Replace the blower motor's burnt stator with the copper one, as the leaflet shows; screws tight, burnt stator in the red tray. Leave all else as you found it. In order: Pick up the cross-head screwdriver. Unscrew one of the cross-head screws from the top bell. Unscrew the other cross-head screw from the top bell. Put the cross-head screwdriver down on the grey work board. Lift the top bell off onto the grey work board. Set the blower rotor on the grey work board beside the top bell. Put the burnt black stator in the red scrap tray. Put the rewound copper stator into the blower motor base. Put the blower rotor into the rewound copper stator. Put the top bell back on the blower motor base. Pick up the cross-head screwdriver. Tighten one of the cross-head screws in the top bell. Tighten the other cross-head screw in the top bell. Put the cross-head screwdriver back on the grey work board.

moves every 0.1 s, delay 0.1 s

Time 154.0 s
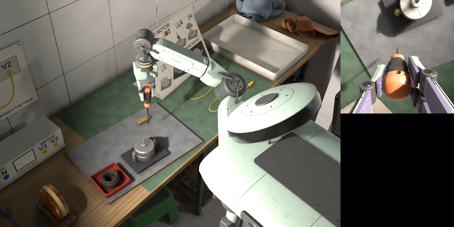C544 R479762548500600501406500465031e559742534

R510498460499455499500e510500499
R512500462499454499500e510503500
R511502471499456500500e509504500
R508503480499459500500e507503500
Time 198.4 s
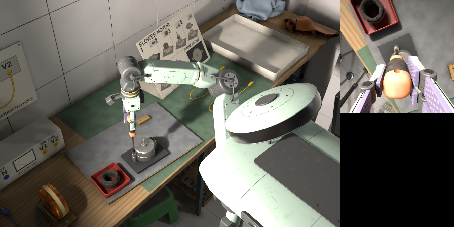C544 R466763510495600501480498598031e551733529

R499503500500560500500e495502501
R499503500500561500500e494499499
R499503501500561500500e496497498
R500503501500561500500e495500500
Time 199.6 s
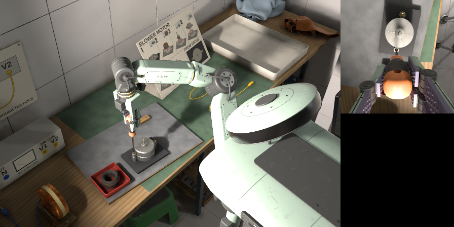C544 R466763511504600502569499428031e548729526

R499497500500479500500
R499498500500454500500
R500500500500442500500
R500500499500440500500e492519511
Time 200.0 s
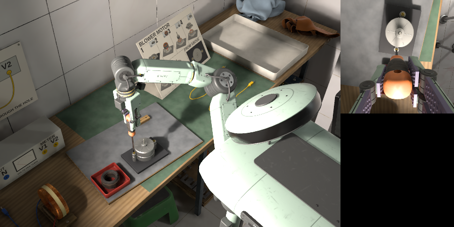C544 R466762511504600503582499443031e547732528

R500500499500440500500
R500500500501440500500e497511506
R500500500500441500500e502504502
R501499500500440500500e504502501
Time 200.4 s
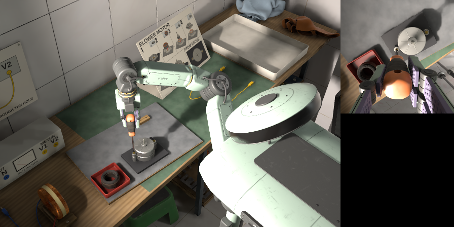C544 R466762510500600505596499526031e544739532

R501499500500439500500e505501501
R500500500500439500500e503505503
R500500500500440500500e501505503
R500501500500439500500e503502501
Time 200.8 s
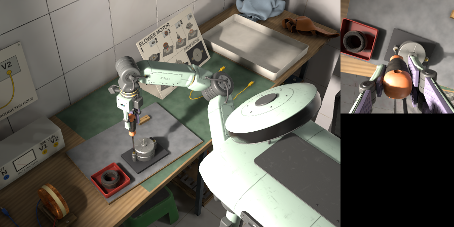C544 R466762510497600503543498590031e546740533

R500500500500440500500e503500500
R500499500500439500500e500503501
R500499500500440500500e500502501
R501500500500439500500e500500500
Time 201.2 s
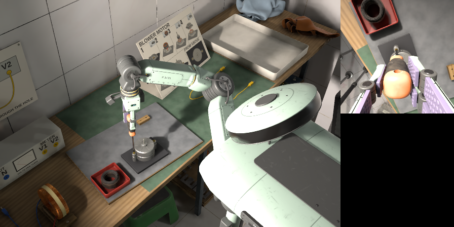C544 R466762510495600500458498591031e546741533

R501500500500439500500e498502501
R500500500500439500500e497501500
R499500500500439500500e497498499
R500500500500440500500e498494497
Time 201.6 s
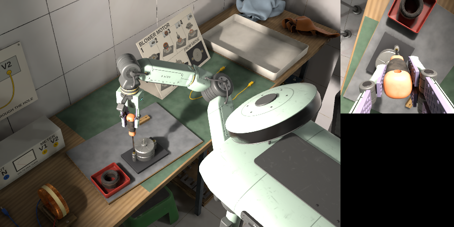C544 R466762510497600496403498526031e546742533

R500500500500439500500e496497498
R500500500500442500500e497496498
R500500501500463500500
R500499500
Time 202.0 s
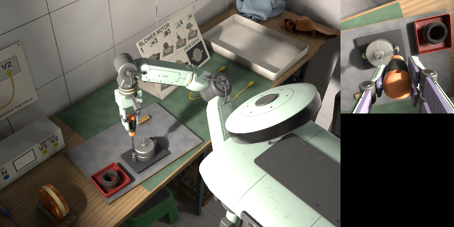C544 R466762510501600495417498445031e544740533

R500500500500498500500
hold
hold
R500502500
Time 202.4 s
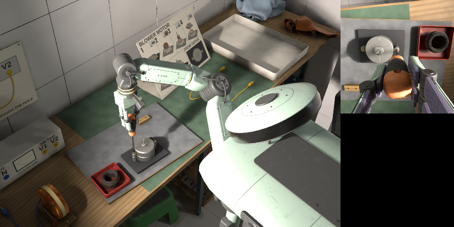C544 R466762511502600495425498434031e544740533

R500505500500504500500
R500504500500524500500e511490496
R500503500500546500500e518480491
R500503500500557500500
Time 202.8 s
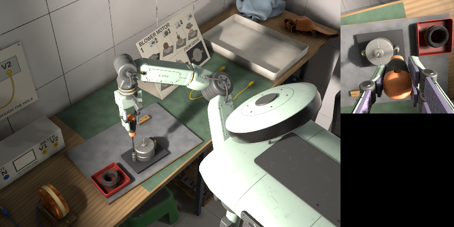C544 R466763511501600495412498453031e545739532

R500503499500560500500e513487493
R500503499501562500500e507497498
R500503500500562500500e503503502
R499503501500561500500e503500500
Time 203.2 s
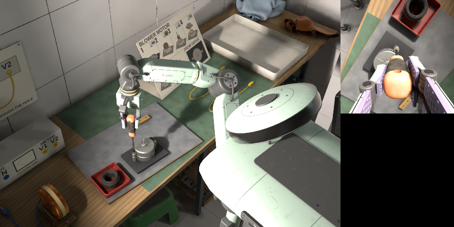C544 R466763510497600497407498536031e551733529

R499503500500562500500e502499499
R500503500500561500500e500501500
R500503500500560500500e499501501
R500503501500561500500e497501501
